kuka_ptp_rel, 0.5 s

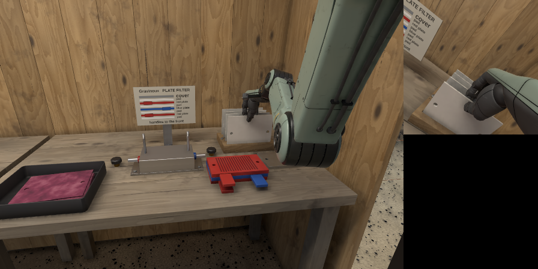R joints 79 16 90 18 -51 -20, 283 -637 978, 16 -30 -94, 44 -83 34, 0, tips 21 47 148, 31 64 149, 5 65 149, -16 66 145. Torso joints 763. Base. Camera 158 280 1261, 32 -87 -37, -94 -35 0

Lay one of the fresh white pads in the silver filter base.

PTP_REL {A1 -1.62, A2 8.99, A3 -1.11, A4 -7.47, A5 -21.16, A6 6.30}
GRIP(0.2)
